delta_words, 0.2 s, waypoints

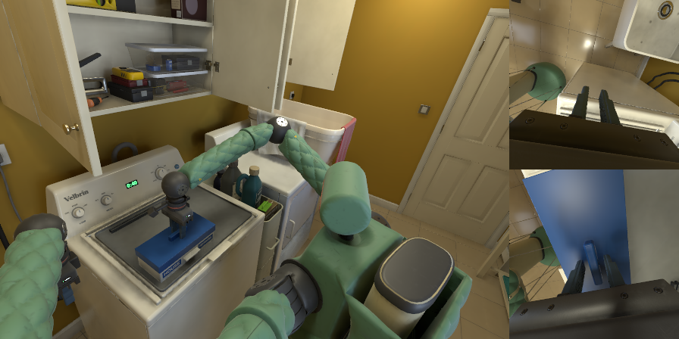R -213 680 714, 0 100 0, -83 0 56, 35. L -415 637 414, 0 100 0, -83 0 56, 20. Base. Camera 785, 5 48 88, 99 -10 0

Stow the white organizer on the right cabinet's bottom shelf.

R up 15 away 1 ccw 1 open 3 L down 1 B500500500
